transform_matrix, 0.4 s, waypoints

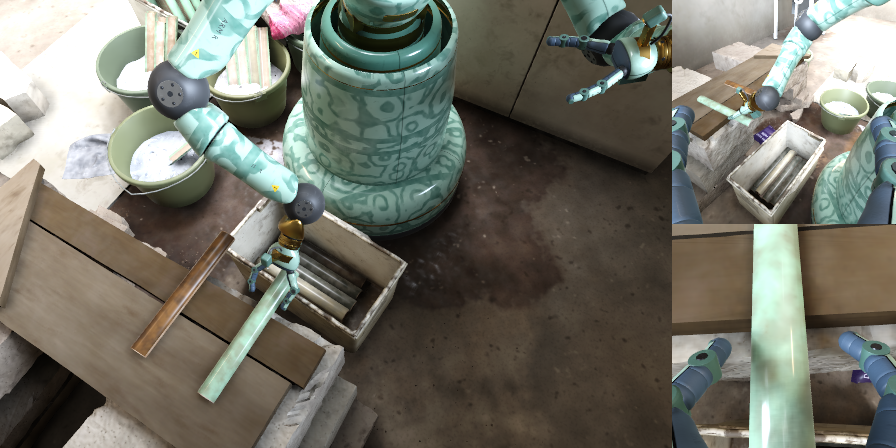R 443 -327 361, 54 -54 -65, -70 -71 0, 53, tips 0 -32 96, 0 32 97. L 389 100 704, -23 -96 -18, -97 24 -4, 83, tips 0 50 96, 0 -49 97. Camera 753 -265 1136, -47 9 -88, 25 97 -3
right matrix: 0.458 -0.705 0.541 0.443 -0.455 -0.709 -0.539 -0.327 0.764 0.001 -0.646 0.361; gripper: 0.053; thumb: 0.000 -0.032 0.096; index: 0.000 0.032 0.097
left matrix: -0.080 -0.969 -0.232 0.389 -0.162 0.242 -0.957 0.100 0.984 -0.038 -0.176 0.704; gripper: 0.083; thumb: 0.000 0.050 0.096; index: 0.000 -0.049 0.097

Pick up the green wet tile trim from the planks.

right matrix: 0.457 -0.707 0.540 0.451 -0.456 -0.707 -0.540 -0.333 0.764 0.000 -0.646 0.348; gripper: 0.054
left matrix: -0.081 -0.969 -0.232 0.389 -0.161 0.242 -0.957 0.100 0.984 -0.040 -0.176 0.704
